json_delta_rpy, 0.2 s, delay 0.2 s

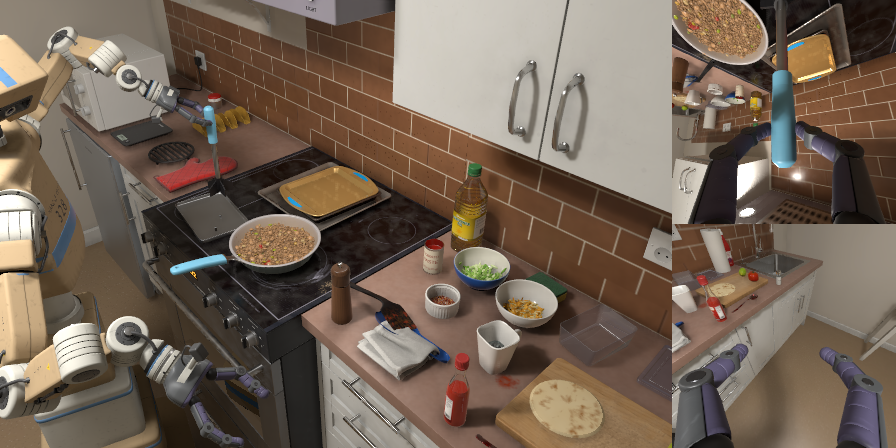R 340 -740 1153, 66 -58 -48, -66 -75 0, 84, tips 0 -51 146, 0 50 147. L 517 200 1280, 79 -25 -57, 30 95 0, 22, tips 0 19 145, 0 -20 146. Base. Camera 240 -1374 1946, 32 77 -56, 91 -41 -3

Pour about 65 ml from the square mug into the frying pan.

{"right": {"rotation": {"roll": -0.2, "pitch": 0.0, "yaw": 0.0}}, "left": {"rotation": {"roll": -0.1, "pitch": 0.0, "yaw": 0.0}, "grip": 0.06}, "base": {"forward": -4.1, "left": -22.6, "turn_left": 3.0}}
